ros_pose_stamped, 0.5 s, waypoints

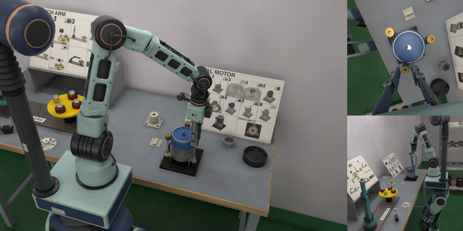R 309 -290 175, 0 -1 -100, 100 -9 0, 34. Base. Camera -639 -455 1057, 75 21 -63, 29 -96 3
pose: {position: {x: 0.3094, y: -0.2899, z: 0.1752}, orientation: {x: 0.738, y: 0.675, z: -0.002, w: 0.005}}
gripper: {position: 0.0337}
base: {forward: 0.0000, left: 0.0000, turn_left: 0.000}

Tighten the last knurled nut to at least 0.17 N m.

pose: {position: {x: 0.3093, y: -0.2900, z: 0.1750}, orientation: {x: 0.738, y: 0.675, z: 0.001, w: 0.002}}
gripper: {position: 0.0137}
base: {forward: -0.0002, left: 0.0001, turn_left: 0.000}
